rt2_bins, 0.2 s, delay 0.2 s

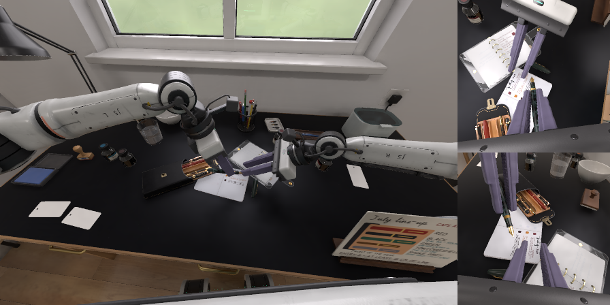R 461 -89 45, 25 71 -66, 94 -33 0, 26. L 417 -24 108, -1 -36 -93, -97 -24 11, 12. Base. Camera 148 -5 483, 67 -4 -74, -7 -100 0

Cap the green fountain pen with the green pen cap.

0 123 127 131 123 130 96 203 131 133 136 105 130 119 255 128 128 128
